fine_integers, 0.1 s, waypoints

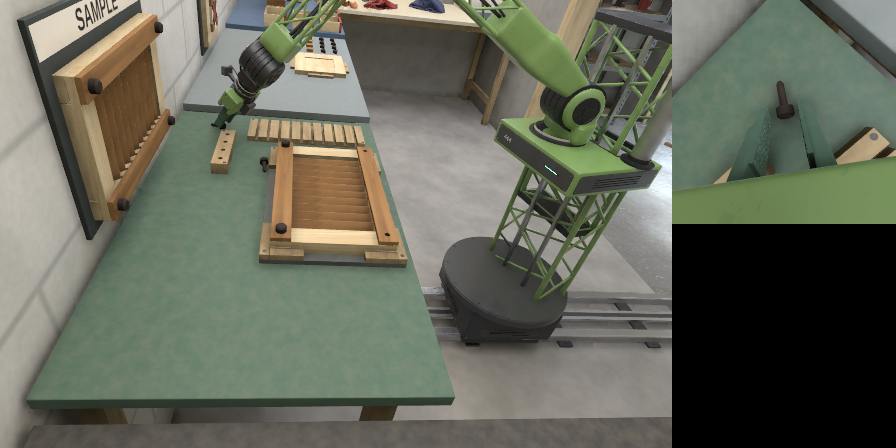R 1059 -253 22, 41 -40 -82, -70 -72 0, 32. Base. Camera 1161 936 564, -31 -74 -60, -94 31 11
105921,-25326,2196,25928,-10527,8117,3167,0,0,0

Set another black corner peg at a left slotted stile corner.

106640,-26053,706,25922,-10526,8126,3167,-2,0,1
